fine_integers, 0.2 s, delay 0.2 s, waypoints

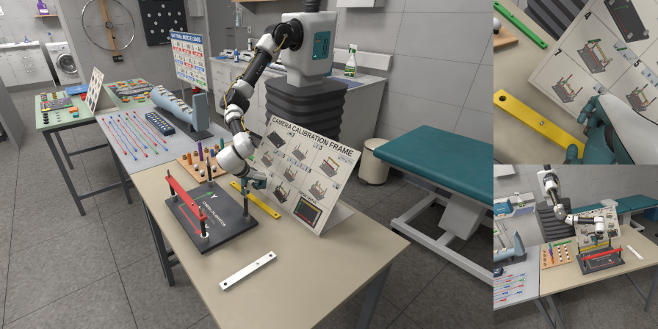R 305 -464 836, 0 1 -100, -21 98 1, 21, tips 16 22 106, 17 72 108, 6 43 74, -10 40 66, -22 39 59. Base. Camera 1061 -827 1466, -78 35 -52, 43 90 -4
30545,-46355,83618,-3389,31201,103,2076,1647,2202,10637,1679,7221,10785,646,4336,7440,-1033,4010,6584,-2161,3877,5917,0,0,0

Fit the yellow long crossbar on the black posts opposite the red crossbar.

30510,-46326,82647,-3441,31220,91,2093,1627,2120,10645,1648,7308,10763,649,4341,7316,-948,4048,6518,-2129,3898,5888,-54,13,-3
